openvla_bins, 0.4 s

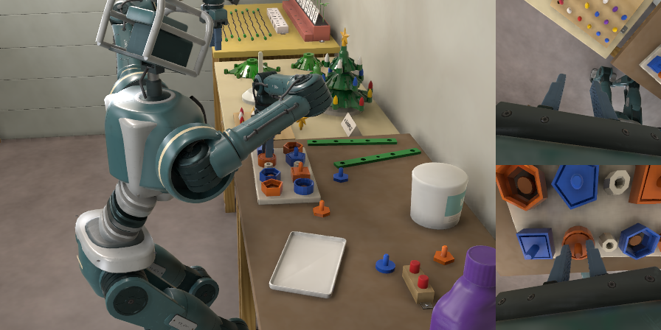R 57 -41 1876, 1 90 44, 26 42 -87, 25. L -107 -391 2086, 1 90 45, 44 40 -81, 40. Base. Camera 862, -1 -89 -45

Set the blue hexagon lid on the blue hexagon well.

161 108 105 128 128 128 70 128 128 128 128 128 128 93 128 128 128
